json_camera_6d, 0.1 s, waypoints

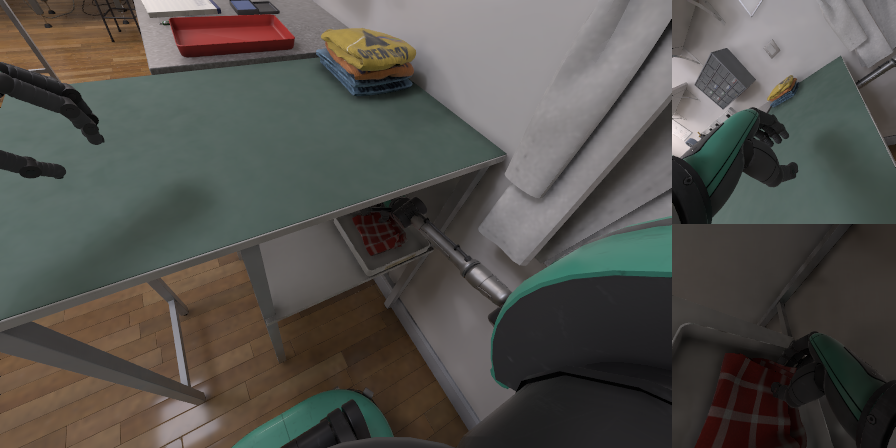R 143 -33 863, -9 45 89, -1 -89 45, 27, tips 15 26 124, 21 68 125, 4 68 125, -13 69 122, -28 71 110. L -302 -84 307, 20 31 93, -63 77 -11, 40, tips 15 -19 124, 21 -74 125, 4 -74 125, -13 -75 121, -28 -76 110. Base. Head -28 42. Camera 1222, 9 -61 -79
{"right": {"position": [0.143, -0.033, 0.863], "rotation": [-0.996, -0.033, -0.082, -0.008, -0.893, 0.450], "gripper": 0.027, "thumb": [0.015, 0.026, 0.124], "index": [0.021, 0.068, 0.125], "middle": [0.004, 0.068, 0.125], "ring": [-0.013, 0.069, 0.122], "little": [-0.028, 0.071, 0.110]}, "left": {"position": [-0.302, -0.084, 0.307], "rotation": [0.747, 0.566, -0.349, -0.633, 0.766, -0.114], "gripper": 0.040, "thumb": [0.015, -0.019, 0.124], "index": [0.021, -0.074, 0.125], "middle": [0.004, -0.074, 0.125], "ring": [-0.013, -0.075, 0.121], "little": [-0.028, -0.076, 0.110]}, "base": [0.000, 0.000, 0.000], "head": [-0.487, 0.733]}

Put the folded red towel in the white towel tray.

{"right": {"position": [0.143, -0.052, 0.851], "rotation": [-0.995, -0.036, -0.088, 0.002, -0.936, 0.353], "gripper": 0.029, "thumb": [0.015, 0.025, 0.124], "index": [0.021, 0.069, 0.125], "middle": [0.004, 0.070, 0.125], "ring": [-0.013, 0.070, 0.122], "little": [-0.028, 0.071, 0.110]}, "left": {"position": [-0.302, -0.084, 0.308], "rotation": [0.746, 0.567, -0.349, -0.634, 0.765, -0.114], "gripper": 0.039, "thumb": [0.015, -0.019, 0.124], "index": [0.021, -0.074, 0.125], "middle": [0.004, -0.074, 0.125], "ring": [-0.013, -0.075, 0.121], "little": [-0.028, -0.076, 0.110]}, "base": [0.000, 0.000, 0.000], "head": [-0.477, 0.734]}
